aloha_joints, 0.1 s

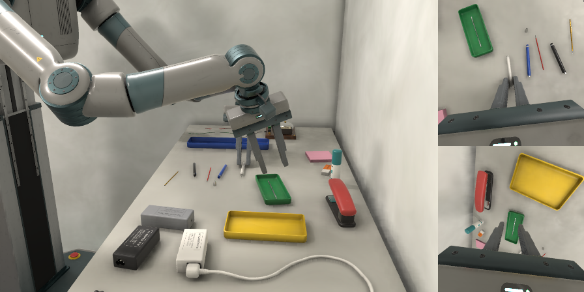R joints 55 19 -41 64 -121 82 -88, 791 -151 109, 19 36 -91, -89 -33 -32, 40. L joints 36 11 -28 79 43 -95 128, 666 84 17, 5 -36 -93, -99 -15 0, 16. Torso joints 779. Camera 924 -1041 454, -27 91 -32, 96 28 -2
[0.633, 0.192, -0.483, 1.382, 0.750, -1.652, 2.228, 0.12, 0.965, 0.340, -0.712, 1.114, -2.118, 1.437, -1.531, 0.31, 0.779]

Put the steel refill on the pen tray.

[0.633, 0.193, -0.483, 1.382, 0.750, -1.652, 2.228, 0.18, 0.964, 0.340, -0.712, 1.114, -2.118, 1.437, -1.531, 0.31, 0.779]
